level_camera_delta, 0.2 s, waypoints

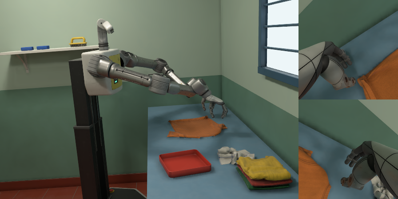R 401 544 1804, 0 100 0, 98 0 -21, 40, tips 14 23 134, 25 78 135, 7 79 135, -12 79 131. L 416 600 2198, 0 100 0, -99 0 -11, 36, tips 14 -24 134, 25 -77 135, 6 -76 135, -11 -77 131. Base. Camera 1482, -2 22 98, 100 7 0

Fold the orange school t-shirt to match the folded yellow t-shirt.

R500500500500500500499t500500500i500500500 L502501495500502500501t500500500i500499500m500500500r500499500 B503495506
